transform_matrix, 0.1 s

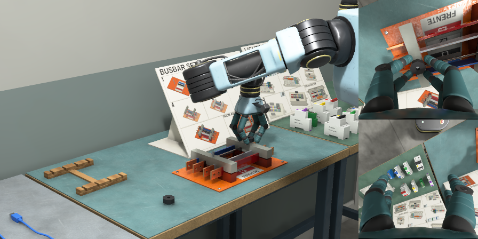R 519 -179 1139, 0 0 -100, 0 100 0, 112, tips 19 -66 131, 19 66 131, -19 66 131, -19 -66 131. L 411 222 927, 0 0 -100, -13 99 0, 21, tips 18 18 131, 19 -19 131, -19 -18 131, -19 18 131. Base. Camera -1103 994 1511, 90 -32 -30, -34 -94 0
right matrix: -1.000 0.000 -0.002 0.519 0.000 1.000 -0.001 -0.179 0.002 -0.001 -1.000 1.139; gripper: 0.112; thumb: 0.019 -0.066 0.131; index: 0.019 0.066 0.131; middle: -0.019 0.066 0.131; ring: -0.019 -0.066 0.131
left matrix: -0.992 -0.130 -0.003 0.411 -0.130 0.992 -0.002 0.222 0.003 -0.002 -1.000 0.927; gripper: 0.021; thumb: 0.018 0.018 0.131; index: 0.019 -0.019 0.131; middle: -0.019 -0.018 0.131; ring: -0.019 0.018 0.131
base: 0.000 0.000 0.000

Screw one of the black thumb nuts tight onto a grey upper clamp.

left matrix: -0.992 -0.128 -0.002 0.411 -0.128 0.992 -0.003 0.222 0.003 -0.002 -1.000 0.927; gripper: 0.014; thumb: 0.018 0.013 0.131; index: 0.019 -0.014 0.131; middle: -0.019 -0.013 0.131; ring: -0.019 0.013 0.131
